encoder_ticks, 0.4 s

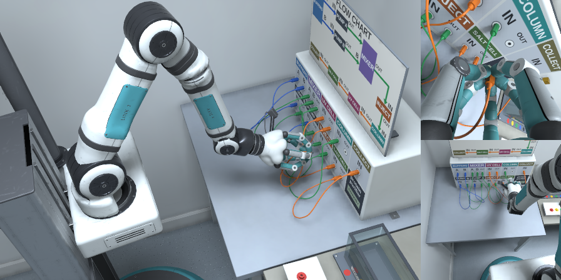R joints -8 30 137 24 -51 85, 616 2 170, 87 -19 -45, -22 -98 -1, 6, tips 0 -13 143, 12 -5 143, 6 9 143, -6 8 142, -11 -4 143. Torso joints 714. Camera 163 -771 1170, 16 68 -72, 94 -33 -10
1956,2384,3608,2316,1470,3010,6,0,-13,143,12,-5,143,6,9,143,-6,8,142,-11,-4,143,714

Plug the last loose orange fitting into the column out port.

2041,2501,3518,2150,1334,3206,0,0,1,134,-11,3,125,-7,-10,126,6,-8,128,11,3,127,714
